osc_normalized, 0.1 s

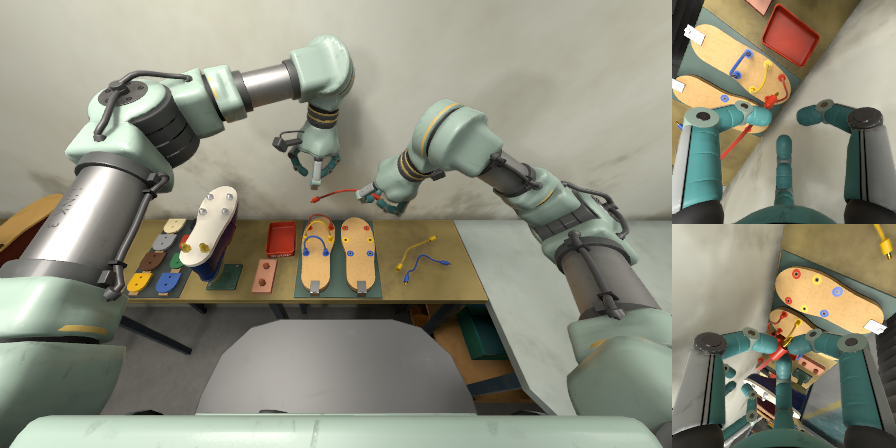R 497 -92 219, 40 27 -88, -91 27 -33, 13, tips 0 -16 131, 11 7 132, -13 7 132. L 556 57 235, 4 19 -98, 41 89 20, 30, tips 0 23 133, 20 -11 132, -20 -11 132. Base. Head 0 49. Camera 105 0 582, 66 0 -75, 0 -100 0

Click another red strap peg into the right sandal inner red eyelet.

[0.000, 0.000, 0.000, 0.000, 0.000, 0.000, 1.00, 0.000, 0.000, 0.000, 0.000, 0.000, 0.000, 0.000, 0.000, 0.000, -0.005, -0.003, 0.004, 0.000, 0.000, 0.000, 0.57, 0.000, 0.000, 0.000, 0.000, 0.000, 0.000, 0.000, 0.000, 0.000, 0.000, 0.000, 0.000, 0.000, 0.000]
